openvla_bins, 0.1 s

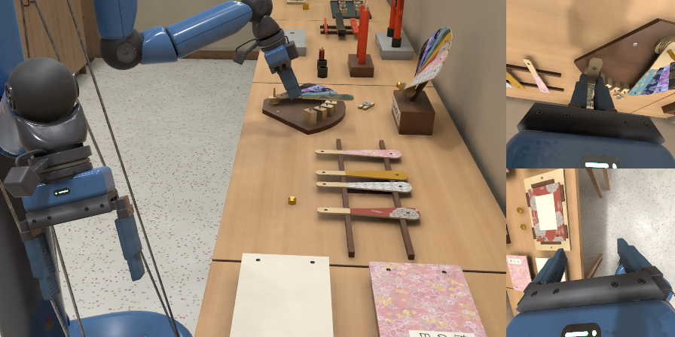R -187 128 721, 23 97 10, -97 23 4, 94. L 100 -188 1501, 41 83 38, 7 -45 89, 17. Base. Camera 1435, 0 -89 -46

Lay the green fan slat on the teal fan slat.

128 128 128 128 128 128 255 126 120 144 128 128 128 0 128 128 128
